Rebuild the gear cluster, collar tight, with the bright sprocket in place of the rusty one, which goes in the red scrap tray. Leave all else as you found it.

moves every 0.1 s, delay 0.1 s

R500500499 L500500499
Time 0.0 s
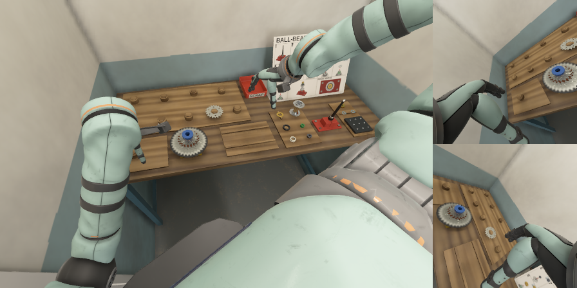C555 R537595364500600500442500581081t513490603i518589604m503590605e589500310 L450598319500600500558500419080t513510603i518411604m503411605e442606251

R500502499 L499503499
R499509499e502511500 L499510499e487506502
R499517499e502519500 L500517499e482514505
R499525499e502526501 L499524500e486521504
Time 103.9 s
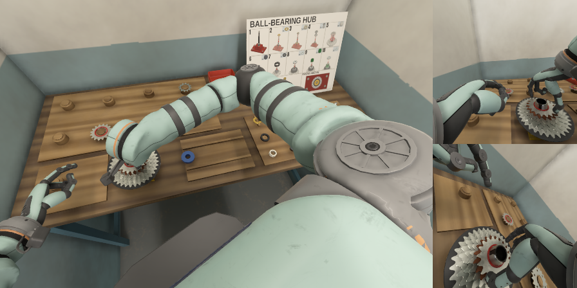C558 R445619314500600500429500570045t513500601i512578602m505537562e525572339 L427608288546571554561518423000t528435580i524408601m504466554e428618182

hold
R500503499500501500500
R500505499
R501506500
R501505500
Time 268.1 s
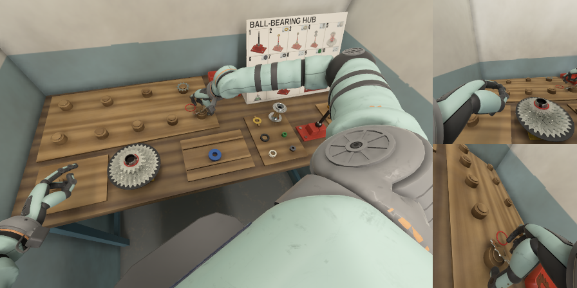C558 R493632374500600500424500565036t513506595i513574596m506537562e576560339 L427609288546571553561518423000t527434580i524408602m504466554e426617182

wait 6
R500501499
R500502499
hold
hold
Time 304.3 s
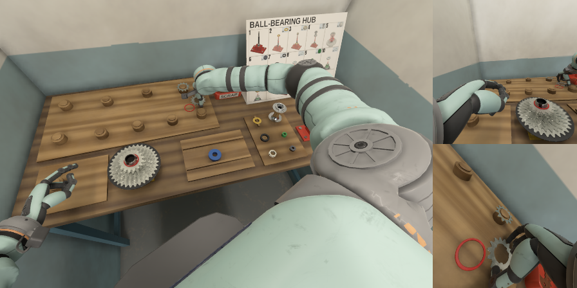C557 R488640395500600500473500596034t513508594i513572595m505537559e557569342 L427609288546571553561518423000t527434580i524408602m504466554e426617182

hold
hold
Rm500500497
R500501499
hold
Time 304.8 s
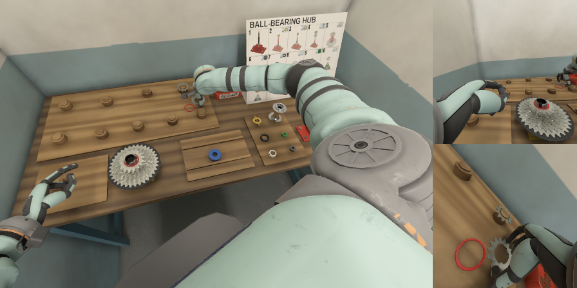C557 R488640395500600500473500596034t513508594i513572595m505537556e557569342 L427609288546571553561518423000t527434580i524408602m504466554e426617182

R500500499m500501498
hold
R500499499
R500498499
R500497500
R501497500
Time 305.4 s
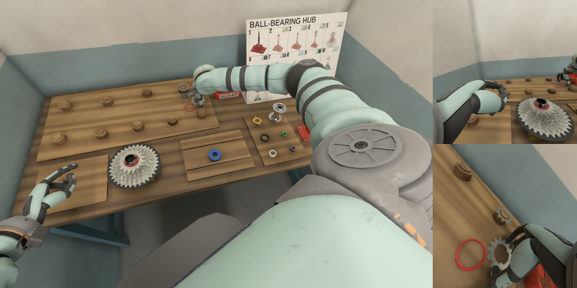C558 R488640395500600500473500596034t513507594i513571595m505538553e557569342 L427609288546571553561518423000t527434580i524408602m504466554e426617182

R501496499
R500495499
R500494499
R500495499
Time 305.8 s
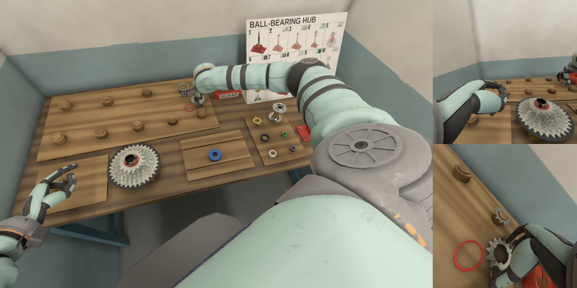C558 R488638395500600500473500596034t513507594i513571595m505538553e558568342 L427609288546571553561518423000t527434580i524408602m504466554e426617182

R500497499
hold
hold
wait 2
R501490499499498501500
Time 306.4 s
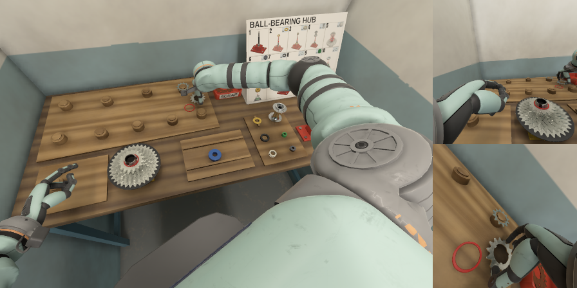C558 R488637395500600500473500596034t513507594i513571595m505538553e558568342 L427609288546571553561518423000t527434580i524408602m504466554e426617182

R500480499499496502500
R497474494498493502500
R493472486498490502500
R487478474499487502500
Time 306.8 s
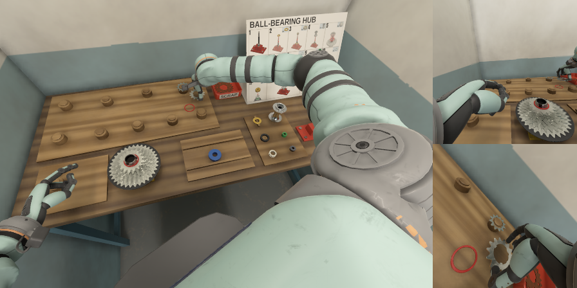C558 R487630394498600498467501595034t513507594i513571595m505538553e561564343 L427609288546571553561518423000t527434580i524408602m504466554e426617182

R481487463499484501500e505491501
R478492458500482500500e501494501
R478493457500482500500
R478493456499482500500
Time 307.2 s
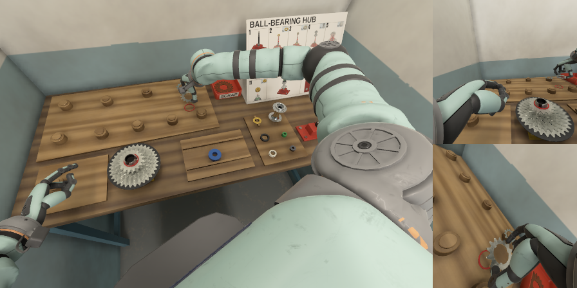C558 R480622380497600497446501584034t513507594i513571595m505538553e564559343 L427609288546571553561518423000t527434580i524408602m504466554e426617182

R477493456499482500500
R477493457500482500500
R478493457500482500500
R478493457499482500500
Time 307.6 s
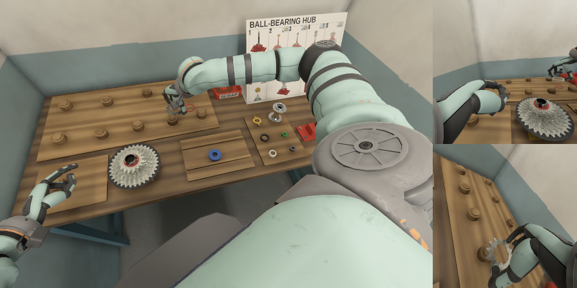C558 R470619361498600497426501567034t513507594i513571595m505538553e561560344 L427609288546571553561518423000t527434580i524408602m504466554e426617182

R478492457499483500500
R478493457500483500500
R478493457500483500500
R477494457499484500500e475500502
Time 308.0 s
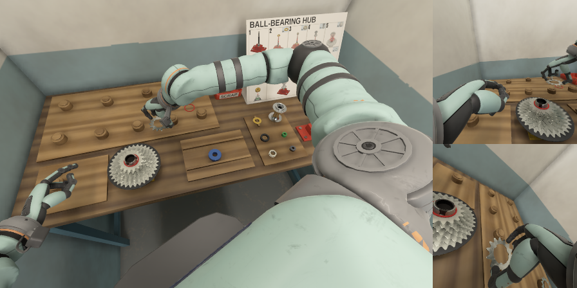C558 R460616342499600496411501545034t513507594i513571595m505538553e554560345 L427609288546571553561518423000t527434580i524408602m504466554e426617182

R478497457499487500500e473501501
R480499460500490500500
R482500464500492500500
R485502470499494500500
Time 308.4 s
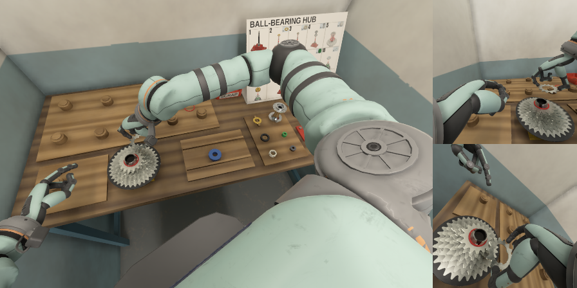C558 R450614324501600496403502525034t513507594i513571595m505538553e542561345 L427609288546571553561518423000t527434580i524408602m504466554e426617182

R489504478499496501500
R494508487500498501500
R498510495
R501507499
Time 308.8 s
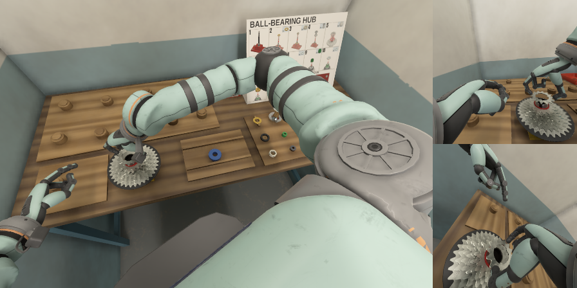C558 R445616314500600495402501519034t513507594i513571595m505538553e535565343 L427609288546571553561518423000t527434580i524408602m504466554e426617182

R501502499
hold
hold
hold
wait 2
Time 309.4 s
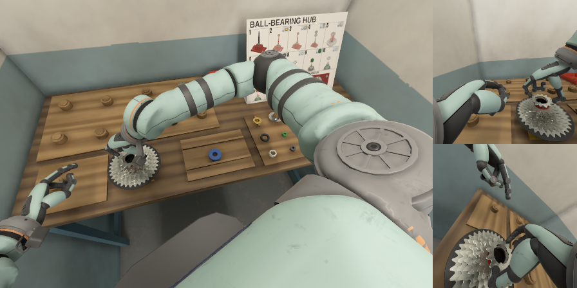C558 R445618313500600495402501519034t513507594i513571595m505538553e534566343 L427609288546571553561518423000t527434580i524408602m504466554e426617182

hold
R501501500500499500500
R501502501
R501502500
hold
R501501499
